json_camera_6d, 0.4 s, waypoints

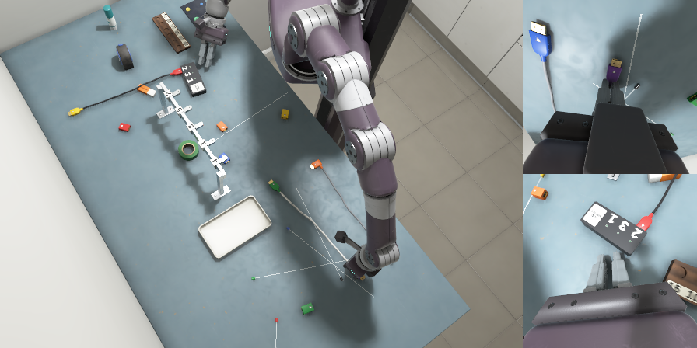R -187 -373 1532, -27 85 45, -93 -35 10, 14. L 255 256 1297, -13 32 94, -74 60 -31, 6. Base. Camera 1292, 5 -39 -92
{"right": {"position": [-0.187, -0.373, 1.532], "rotation": [-0.240, 0.393, -0.888, -0.933, -0.347, 0.099], "gripper": 0.014}, "left": {"position": [0.255, 0.256, 1.297], "rotation": [0.662, 0.734, -0.154, -0.738, 0.601, -0.307], "gripper": 0.006}, "base": [0.000, 0.000, 0.000]}

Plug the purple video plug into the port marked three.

{"right": {"position": [-0.187, -0.373, 1.532], "rotation": [-0.240, 0.393, -0.888, -0.933, -0.347, 0.098], "gripper": 0.014}, "left": {"position": [0.255, 0.255, 1.297], "rotation": [0.662, 0.734, -0.153, -0.738, 0.601, -0.307], "gripper": 0.000}, "base": [0.000, 0.000, 0.000]}
